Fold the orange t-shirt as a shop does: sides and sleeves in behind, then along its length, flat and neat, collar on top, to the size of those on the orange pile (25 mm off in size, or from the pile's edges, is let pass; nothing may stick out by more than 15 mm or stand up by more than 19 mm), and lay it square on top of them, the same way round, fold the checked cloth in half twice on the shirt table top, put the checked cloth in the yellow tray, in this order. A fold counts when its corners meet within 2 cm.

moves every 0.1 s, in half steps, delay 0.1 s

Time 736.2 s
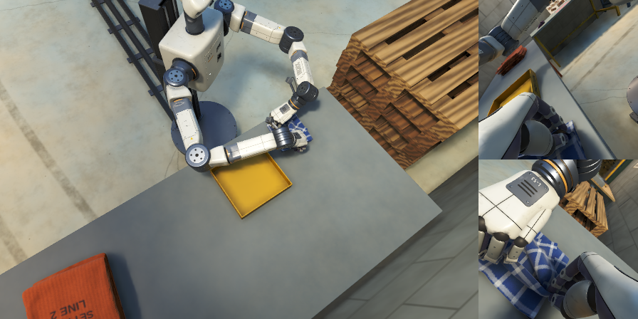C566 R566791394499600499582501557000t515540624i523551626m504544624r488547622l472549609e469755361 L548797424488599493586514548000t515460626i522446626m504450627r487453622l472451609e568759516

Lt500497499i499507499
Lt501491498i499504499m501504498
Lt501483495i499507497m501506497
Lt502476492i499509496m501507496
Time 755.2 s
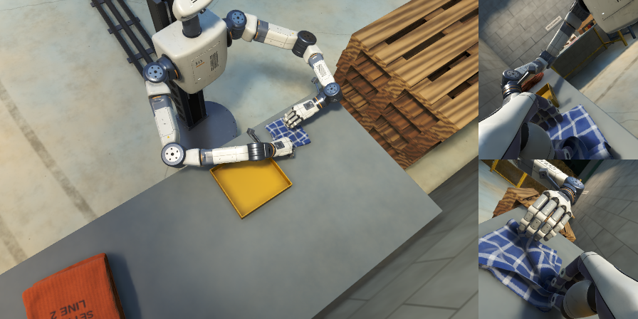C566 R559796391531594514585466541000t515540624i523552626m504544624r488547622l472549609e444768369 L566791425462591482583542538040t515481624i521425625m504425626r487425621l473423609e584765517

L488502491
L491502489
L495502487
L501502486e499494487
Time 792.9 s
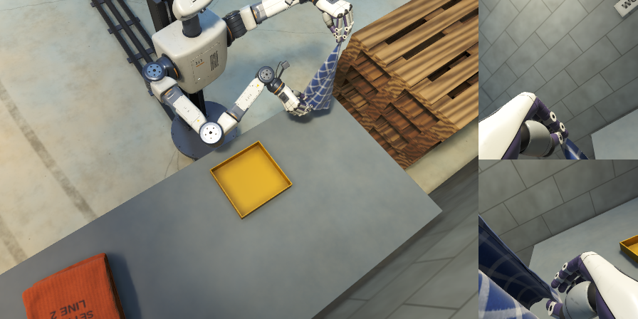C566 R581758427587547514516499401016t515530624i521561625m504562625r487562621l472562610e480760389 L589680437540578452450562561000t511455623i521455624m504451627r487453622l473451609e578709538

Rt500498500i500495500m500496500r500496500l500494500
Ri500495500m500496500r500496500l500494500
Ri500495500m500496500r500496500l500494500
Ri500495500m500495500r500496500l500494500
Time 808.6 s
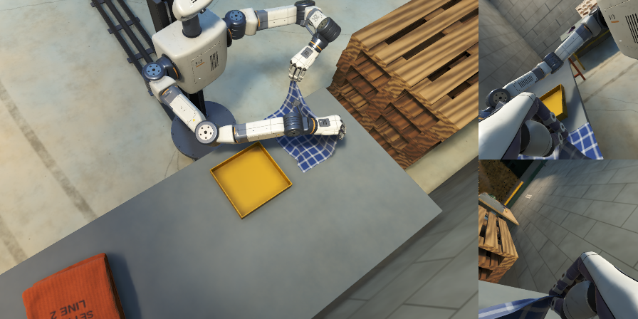C566 R606754392562578505578438506000t514535624i519546624m504546625r487547621l472550610e478753386 L563750455481597483571525566000t511455623i521455624m504450627r487453622l473451609e584747548

R525532518 L525530518502500496500
R525532518500504496500 L526530517502500496500
R525530518e515506517 L525530515502500496500
R525532518500504496500e513496513 L525530515504500495500
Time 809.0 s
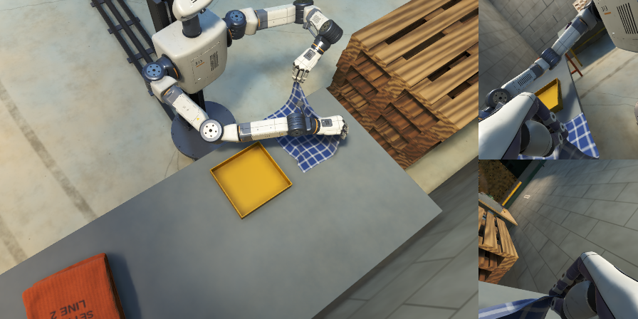C566 R611760396564577504576436504000t514535624i519546624m504546625r487547621l472550610e482756390 L568756459484597484572523566000t511455623i521455624m504450627r487453622l473451609e583748552

R524528516e514492515 L524530516
R521526516501502497500e515498517 L521526516503500498500
R519522512501502497500e512500516 L517524513503500498500
R515518510e510496513 L512518509
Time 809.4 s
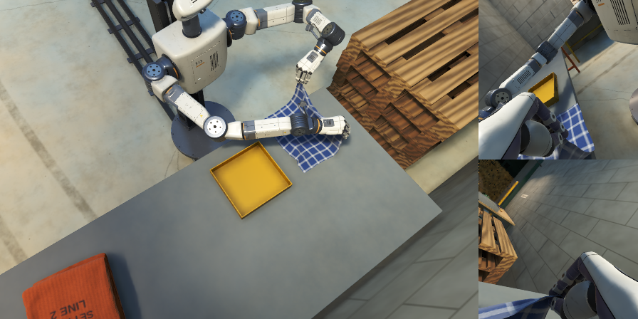C566 R616766399566575503575434503000t514535624i519546624m504546625r487547621l472550610e485755394 L573761462486598487572520566000t511455623i521455624m504450627r487453622l473451609e581749555

R510510506e508494509 L510510506501500497500
R504504502499500498500e501494502 L506504503
hold
hold
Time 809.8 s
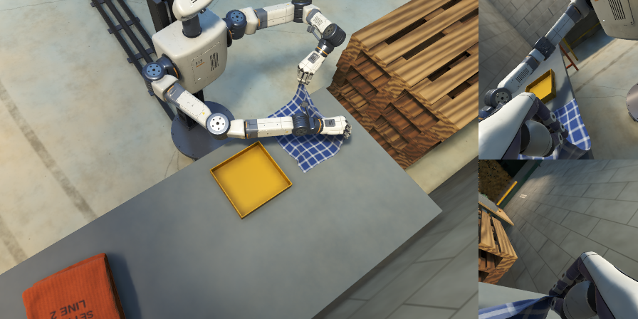C566 R618768401567574502574433502000t514535624i519546624m504546625r487547621l472550610e486755395 L575764464487598488572518567000t511455623i521455624m504450627r487453622l473451609e581749556

hold
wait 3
R496500498 L495500496
R493500492 L490500492500502500500
R487500489501498502500e488488484 L483498487
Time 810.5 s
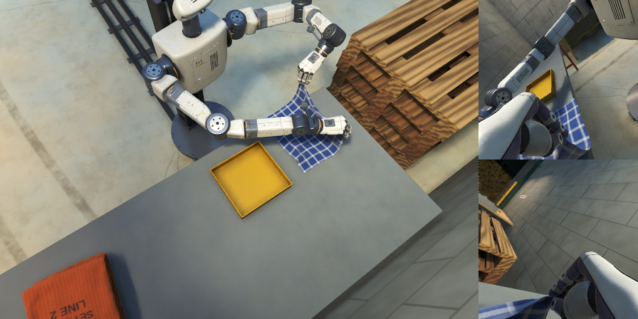C566 R618768401567574502574433503000t514535624i519546624m504546625r487547621l472550610e486755395 L575764463487598488572518567000t511455623i521455624m504450627r487453622l473451609e581749556

R482498485e487480478 L478498483500504500500
R477496481499496503500e480482474 L472498477
R473498479500496504500e476496475 L470498473502504499500
R472498477500494504500 L468498473502504499500
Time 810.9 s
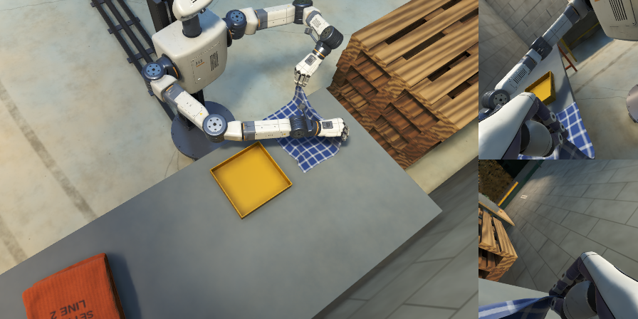C566 R615768398566575503575434504000t514535624i519546624m504546625r487547621l472550610e483752391 L571764460487598488574518565000t511455623i521455624m504450627r487453622l473451609e582750553

R472500477500494504500 L468500473500506500500
R470502476500494507500 L466504474500506500500
R471502478500494507500 L466504474500506500500e508496470
R471504478500494507500 L466506474500504500500
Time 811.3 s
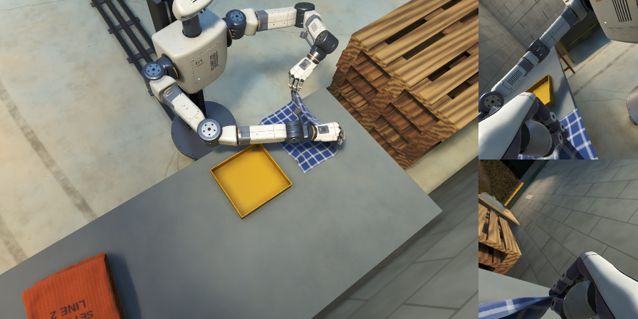C566 R609768393563577505577437507000t514535624i519546624m504546625r487547621l472550610e478753386 L564764454487599489576517562000t511455623i521455624m504450627r487453622l473451609e584750547

R471508478500492507500 L469508474500504500500
R472508477500492507500 L467512475502506499500
R473512479500492507500 L467514475502506499500
R473514479499492510500 L467516475502506499500
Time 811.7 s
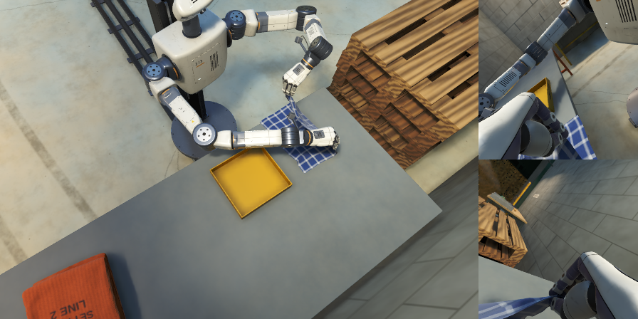C566 R603769389559580508580440511000t514535624i519546624m504546625r487547621l472550610e474755383 L558766449487599490579516560000t511455623i521455624m504450627r487453622l473451609e585750542

R472516480499492510500 L470518476500506500500
R474516480498492508500 L471522478500506500500
R474520480498492508500e485502490 L471524478500506500500
R477522481498492508500 L473526479501506497500
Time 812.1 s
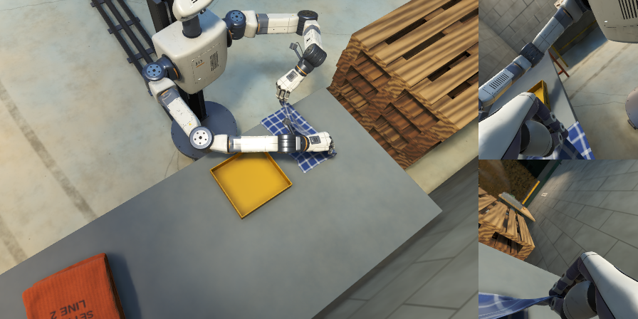C566 R597773384553584510582446516000t514535624i519546624m504546625r487547621l472550610e471757381 L551769444487599492581515556000t511455623i521455624m504450627r487453622l473451609e586752535

R477524481498492508500 L474526480
R478526483499492510500 L475528482502504499500
R481526483499492510500 L477530481500506500500
R482528485498492508500 L478534483499508498500
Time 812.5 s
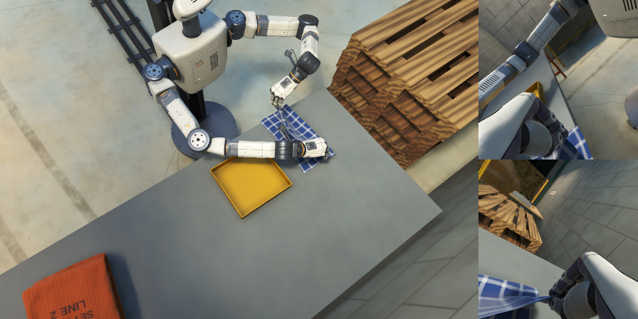C566 R592777381548587512584451521000t514535624i519546624m504546625r487547621l472550610e470758380 L546775440488599493583514554000t511455623i521455624m504450627r487453622l473451609e586754530

R483530487498492508500 L480534482501508497500e500508481
R485530486497492511500 L482536485502506499500
R487530489497490511500 L484536484502506499500
R489532490495488512500 L486538488501508497500
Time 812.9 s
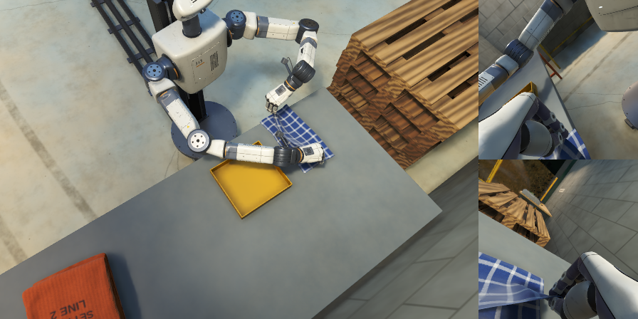C566 R588783378541590513586457527000t514535624i519546624m504546625r487547621l472550610e470759380 L542782437489599494586513549000t511455623i521455624m504450627r487453622l473451609e586756526

R492534491495488512500 L488538488501510497500
R495530491495490512500 L491534489499508498500
R496524493497492511500 L493528492499506498500
R496516498496492509500 L495520496499506498500
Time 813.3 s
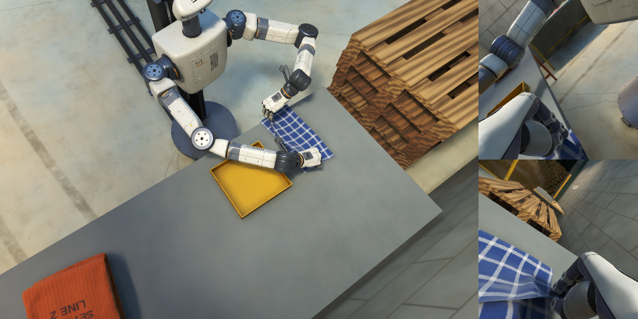C566 R586790376533593513587465535000t514535624i519546624m504546625r487547621l472550610e474759383 L539789434490599495589511544000t511455623i521455624m504450627r487453622l473451609e586760522

R496512498497494506500 L496516498502504499500
R499506498 L499510498502502499500
hold
hold
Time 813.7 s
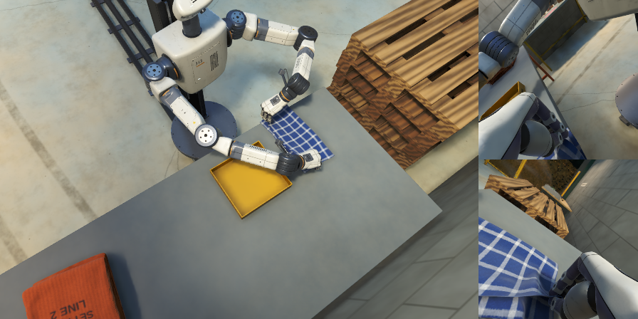C566 R586793375528595513587469539000t514535624i519546624m504546625r487547621l472550610e477758386 L539793433491599496590510542000t511455623i521455624m504450627r487453622l473451609e585761520

hold
R500502500500498500500 L499502498
R499504498498498501500
R498506497498498501500 L496506498500502500500
R495506496498496501500 L495508499
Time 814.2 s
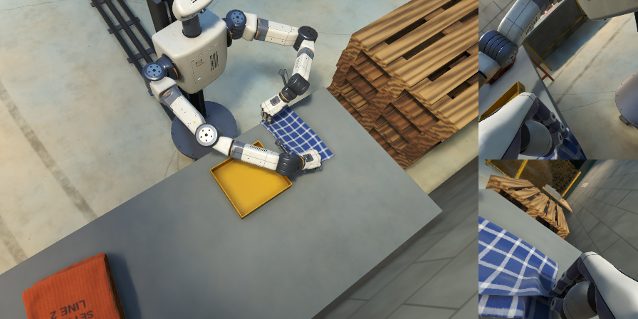C566 R586793375528595513587469540000t514535624i519546624m504546625r487547621l472550610e477758386 L538793433491599496590510542000t511455623i521455624m504450627r487453622l473451609e585761520

R494508494 L494510497501502497500
R494510494499496503500 L492512495501502497500
R493512492499494503500 L491512493501504497500
R491510493499494503500 L492514495
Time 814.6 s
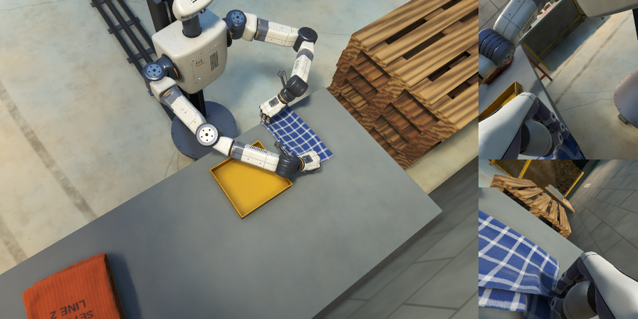C566 R584795374526596513586471542000t514535624i519546624m504546625r487547621l472550610e478758387 L537795433492600496591509540000t511455623i521455624m504450627r487453622l473451609e585762518

R494510494498496501500 L494512497
R495508496498496501500 L494510497501502497500
R496506498 L496506498
R498504497499498503500 L496504498
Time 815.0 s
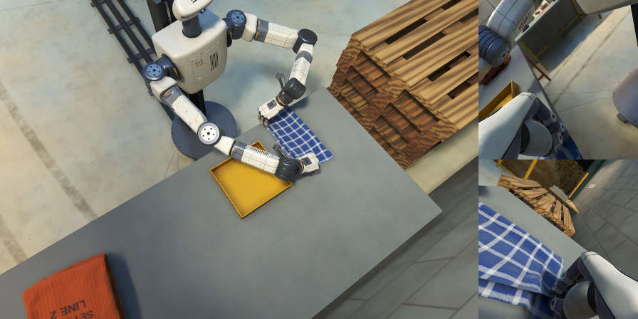C566 R583797373525596513585472545000t513535624i519546624m504546625r487547621l472550610e479758388 L536798432493600497592508539000t511455623i521455624m504450627r487453622l473451609e585763517

hold
hold
hold
hold
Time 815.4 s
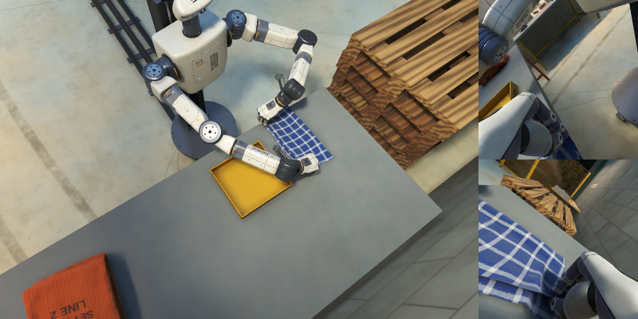C566 R583798372524596513584473546000t513535624i519546624m504546625r487547621l472550610e481757389 L535798431494600497592507538000t511455623i521455624m504450627r487453622l473451609e585763516

R497500499 L499500498
R495498499t503514495i501495498m500501499r500504501l499503500 L496500498499500503500t505491497i500501500m501503497r500496501l499496501
R491498496501500497500t502500499i502510502m500514501r499514502l498514501 L494500497t504507500i501486503m500490499r499486502l497486501
R489498493t501487501i501524502m500524501r499527502l498522501 L489498497499500503500t504522502i502475503m499479499r499477501l498479501
R486498492t501483501i500527501r500519500l500519500 L486496496499500503500i500475502m500477499r500478499l500478500e500492493
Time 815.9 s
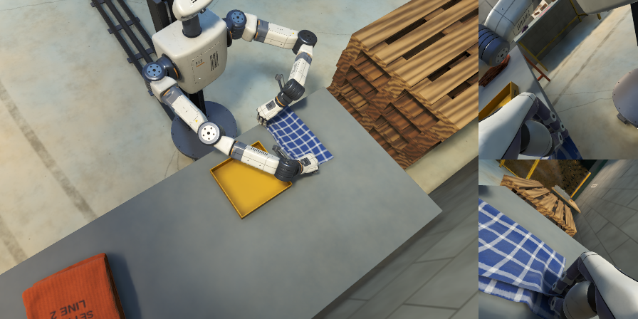C566 R582797372524596513584473546000t514535623i521547624m504549624r487552622l472553610e479758387 L535798431492600497592508538000t511455623i521453624m504448626r487449623l472447610e585764516

R484494493502500499500t501484501i500522499m500513500r501511499l501512499 L485494495499500503500t502520501i499481499m500485499r501485499l501487499e501494495
R484492493502500496500t500492500m500508500r501506498l502507499 L488490495498500504500t500511500i499490498m501493499r501492499l502493499
R486488492t500498500i500504500l501505499 L490488494t500505500l501496499
R490486494501502497500 L492486495499498503500
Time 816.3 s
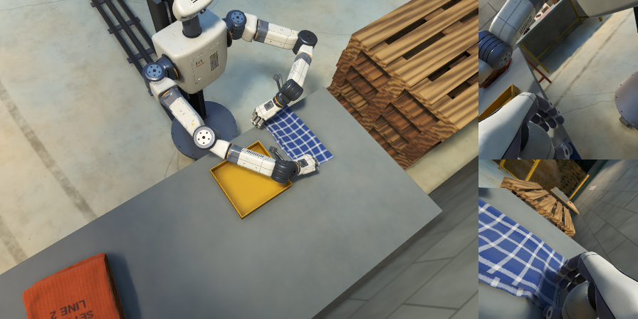C566 R579796370526596514584471546038t515519624i521574626m504571625r487571622l472573610e474760384 L532797430490599496592510538036t515479624i521428626m504427625r487426622l472426610e585763515

R491484496r500501500 L494484497
R491484496502502499500l500501500 L496484500499498503500
R491484496502504499500e482494485 L496484500499496503500
R493482500502504496500e478494483 L498484501499494503500
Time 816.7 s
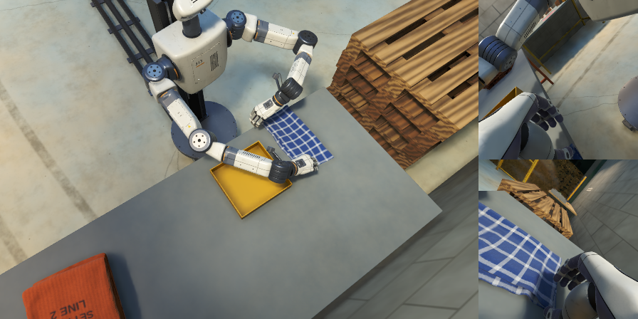C566 R577793369527595514584469545040t515519624i521575626m504574626r487575622l472576609e471760381 L531794429489599495591512539040t515481625i521426625m504426625r487425622l472423609e585762514

R493482500502506496500 L501482502498494501500
R494482501501506497500 L502482503499494503500
R494482501501506497500 L502482503498492504500
R492482502502506496500 L502484503498492504500
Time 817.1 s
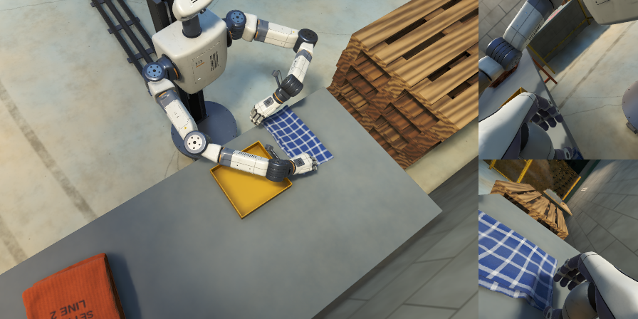C566 R576790369530594514585467541040t515519624i521575626m504574626r487575622l472577609e466759377 L530790430488599494589514543040t515481625i521426625m504426625r487425622l472423609e585761515

R491484501 L502486503499492503500
R496490500502504499500 L501490502
hold
R500500500
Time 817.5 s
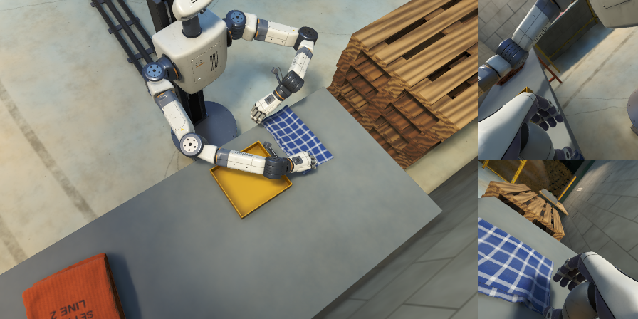C566 R574786370532594514586465538040t515519624i521575626m504574626r487575622l472577609e463759375 L531787430486599493587516547040t515481625i521426625m504426625r487425622l472423609e585760518

hold
hold
Le498512501
Le492534495
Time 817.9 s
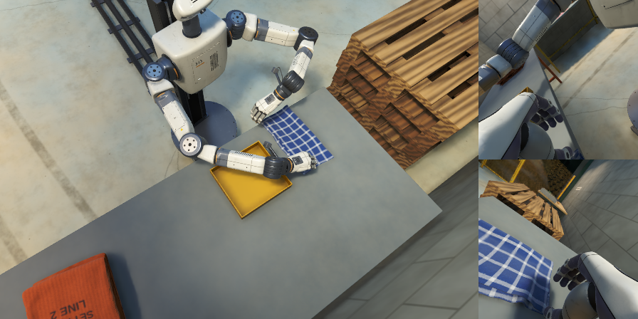C566 R574786370532594514586465537040t515519624i521575626m504574626r487575622l472577609e462759375 L531787430486599493587516547040t515481625i521426625m504426625r487425622l472423609e585760518

Le488552491
Le483560487
Le479564484
Le477560481
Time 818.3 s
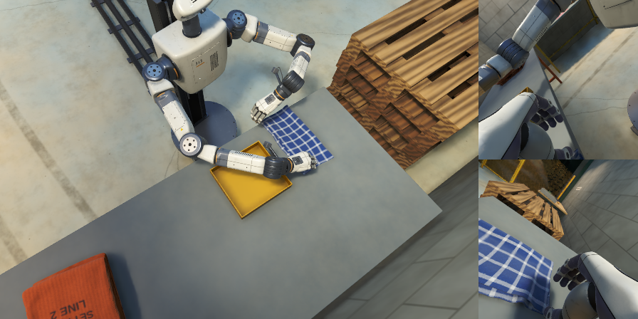C566 R574786370532594514586465537040t515519624i521575626m504574626r487575622l472577609e462759375 L531787430486599493587516547040t515481625i521426625m504426625r487425622l472423609e583769516

Le473562479
R498496504499502498500 L505498504498496501500e471562487
R488488512500508496500 L515492514496486505500e480548517
R477480520501516495500 L528484523492476507500e495524550
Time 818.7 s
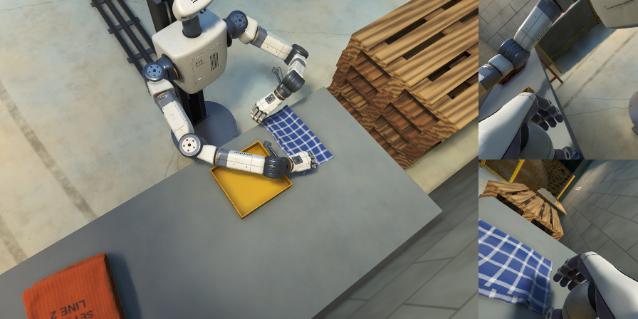C566 R574786370533594513586465536040t515519624i521575626m504574626r487575622l472577609e462759375 L531787431485598491585517549040t515481625i521426625m504426625r487425622l472423609e578782512

R471478526502520492500 L533480529491470508500
R470478532502520492500 L534484531492468510500
R469482534502518492500 L533486529492468510500
R470482536502518492500 L532488527492470510500
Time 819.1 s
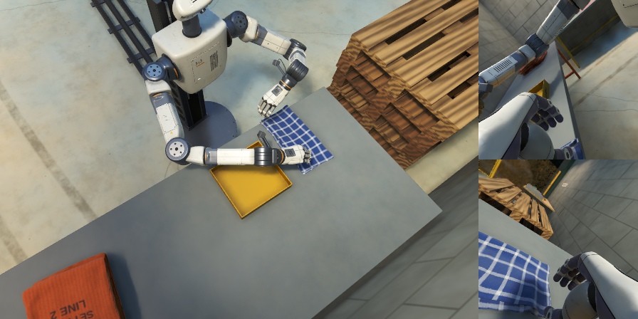C566 R569781375539592509588460524040t515519624i521575626m504574626r487575622l472577609e450759369 L538783436482597482572526564040t515481625i521426625m504426625r487425622l472423609e577785525

R467486538502520492500 L534490526489470509500
R465488544502520492500 L534492526489470509500
R464490549502520492500 L534494526488470507500
R463494555502520492500 L535496524488470507500
